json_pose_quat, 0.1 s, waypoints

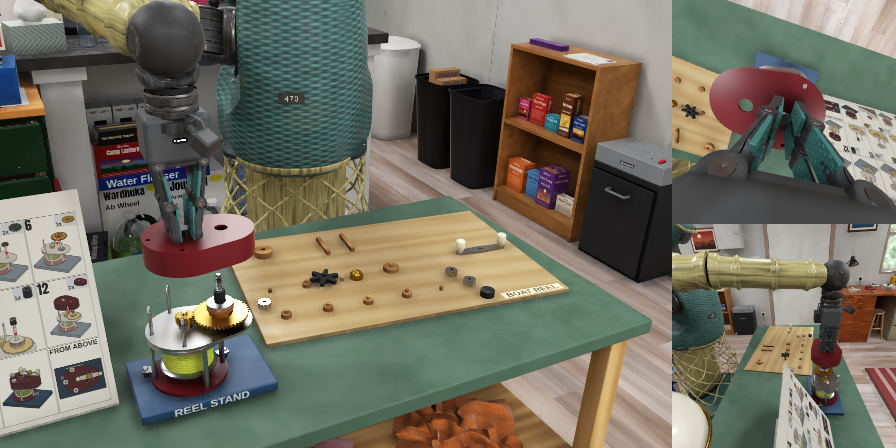R 942 -119 255, 0 0 -100, 40 -92 0, 14. Camera 1755 49 631, -91 3 -42, 3 100 2
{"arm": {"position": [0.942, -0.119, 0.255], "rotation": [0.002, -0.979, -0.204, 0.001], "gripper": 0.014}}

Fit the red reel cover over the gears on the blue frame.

{"arm": {"position": [0.950, -0.125, 0.231], "rotation": [-0.001, -0.979, -0.204, -0.003], "gripper": 0.000}}
